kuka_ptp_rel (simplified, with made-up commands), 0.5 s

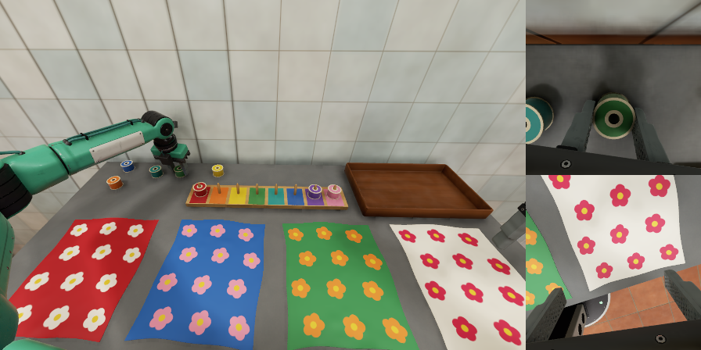R joints 139 76 -121 123 -72 98 -135, 426 -389 211, 0 0 -100, 0 -100 0, 110. L joints 83 55 -87 77 82 -76 22, 709 448 20, 19 1 -98, -1 -100 -1, 40. Torso joints 524. Base. Head 11 39. Camera 138 17 526, 76 15 -63, 20 -98 0

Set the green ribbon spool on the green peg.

R: PTP_REL {A1 0.30, A2 -0.22, A3 0.24, A4 -0.36, A5 0.45, A6 0.41, A7 -0.08}
L: PTP_REL {A1 6.80, A2 -0.20, A3 0.45, A4 4.63, A5 2.71, A6 -7.01, A7 0.64}
L: GRIP(35.4)
SET_torso({t1 -4.6})
